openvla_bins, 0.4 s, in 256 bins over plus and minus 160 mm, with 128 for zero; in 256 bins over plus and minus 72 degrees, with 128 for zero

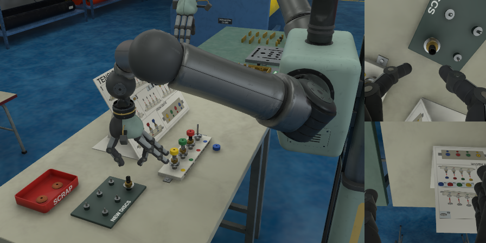R 21 -335 1508, 1 89 46, -30 44 -84, 126, tips 0 -75 145, 23 74 147, 0 74 147, -23 74 147. L -147 111 1098, 5 89 46, -100 3 4, 36, tips 0 28 145, 23 -103 129, 0 -26 147, -23 -100 131. Base. Camera 701, -1 -89 -46

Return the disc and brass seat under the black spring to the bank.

128 128 128 128 128 128 255 128 128 128 128 128 128 128 128 128 128 128 128 121 149 129 128 128 128 73 128 128 128 128 128 128 128 128 128 128 128 128 128 128 128
